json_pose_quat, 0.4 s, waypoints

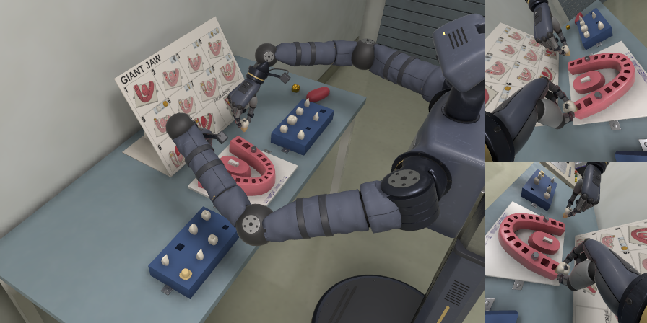R 642 -35 128, 0 0 -100, 26 96 0, 11, tips 15 29 124, 15 66 125, 6 45 62, -11 43 56, -22 42 51. L 639 183 129, -1 0 -100, -31 95 0, 10, tips 15 -30 124, 15 -67 125, 7 -45 63, -10 -43 56, -22 -42 51. Base. Camera 15 943 1020, 40 -62 -68, -84 -55 1
{"right": {"position": [0.642, -0.035, 0.128], "rotation": [0.001, -0.133, -0.991, 0.001], "gripper": 0.011, "thumb": [0.015, 0.029, 0.124], "index": [0.015, 0.066, 0.125], "middle": [0.006, 0.045, 0.062], "ring": [-0.011, 0.043, 0.056], "little": [-0.022, 0.042, 0.051]}, "left": {"position": [0.639, 0.183, 0.129], "rotation": [0.005, 0.157, -0.988, 0.000], "gripper": 0.010, "thumb": [0.015, -0.030, 0.124], "index": [0.015, -0.067, 0.125], "middle": [0.007, -0.045, 0.063], "ring": [-0.010, -0.043, 0.056], "little": [-0.022, -0.042, 0.051]}, "base": [0.000, 0.000, 0.000]}

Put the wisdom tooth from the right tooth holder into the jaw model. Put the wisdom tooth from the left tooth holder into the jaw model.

{"right": {"position": [0.647, -0.015, 0.107], "rotation": [-0.002, -0.094, -0.996, -0.001], "gripper": 0.000, "thumb": [0.017, 0.046, 0.119], "index": [0.018, 0.049, 0.120], "ring": [-0.011, 0.044, 0.055], "little": [-0.021, 0.041, 0.051]}, "left": {"position": [0.645, 0.167, 0.108], "rotation": [-0.001, 0.116, -0.993, -0.002], "gripper": 0.000, "thumb": [0.016, -0.047, 0.119], "index": [0.017, -0.050, 0.120], "little": [-0.021, -0.042, 0.051]}, "base": [0.000, 0.000, -0.001]}
